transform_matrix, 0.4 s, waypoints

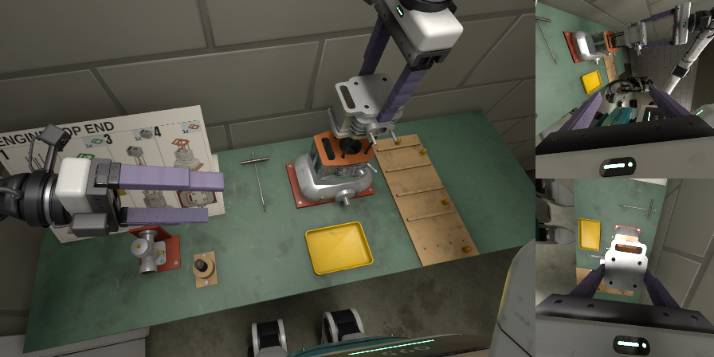R 524 -107 342, 0 -1 -100, 100 6 0, 87. L 361 201 334, 0 -94 -34, 1 -34 94, 110. Base. Camera 204 136 708, 44 -7 -90, -14 -99 1
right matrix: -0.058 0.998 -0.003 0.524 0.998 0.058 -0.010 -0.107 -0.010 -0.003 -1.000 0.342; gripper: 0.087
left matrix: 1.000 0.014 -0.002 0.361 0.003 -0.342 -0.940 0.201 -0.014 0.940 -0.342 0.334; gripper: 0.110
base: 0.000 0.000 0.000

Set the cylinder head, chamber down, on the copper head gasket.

right matrix: -0.066 0.998 -0.003 0.523 0.998 0.066 -0.010 -0.107 -0.009 -0.003 -1.000 0.336; gripper: 0.077
left matrix: 1.000 0.014 -0.002 0.360 0.002 -0.341 -0.940 0.201 -0.014 0.940 -0.341 0.334
